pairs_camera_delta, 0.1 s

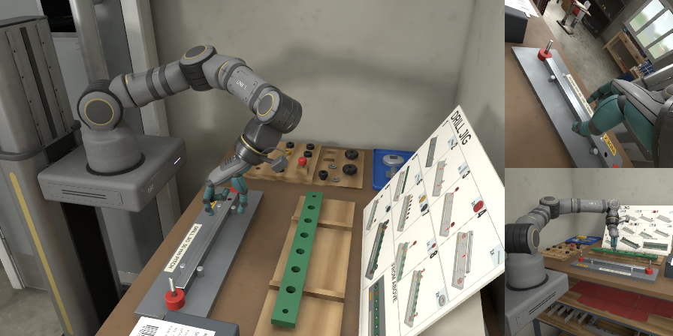R -50 81 772, 4 88 47, -100 7 -5, 28, tips 13 12 105, 13 69 105, 5 37 62. Base. Camera 534, -4 -88 -48

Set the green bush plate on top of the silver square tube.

position x=+30 y=+1 z=-5 rotation rx=-0.5 ry=-11.4 rz=-6.2 grip=-5 thumb thumb_x=+0 thumb_y=+2 thumb_z=+0 index index_x=+0 index_y=-5 index_z=+0 middle middle_x=+0 middle_y=+0 middle_z=+1 | base forward=+0 left=+0 turn_left=+0.0
